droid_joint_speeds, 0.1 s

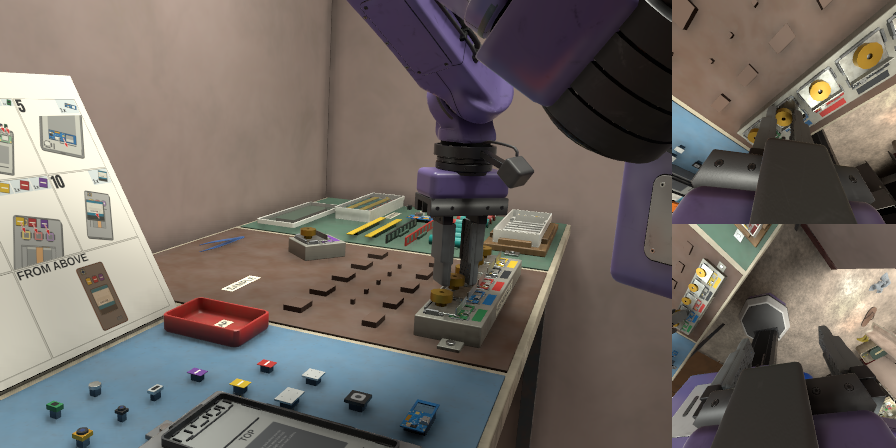R joints 151 68 69 122 1 -139 110, 338 -257 308, 0 0 -100, 0 -100 0, 94. L joints 132 33 46 131 -53 -66 80, 358 115 50, 0 0 -100, -28 -96 0, 23. Torso joints 687. Base. Camera -159 587 252, 84 -50 -21, -50 -86 3

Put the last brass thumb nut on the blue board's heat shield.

[-0.01, 0.01, 0.00, 0.01, -0.02, 0.01, 0.00, 0.00, -0.38, 0.25, 0.34, 0.01, -0.15, -0.39, -1.99, 0.87, 0.005, 0.000, 0.000, 0.00]
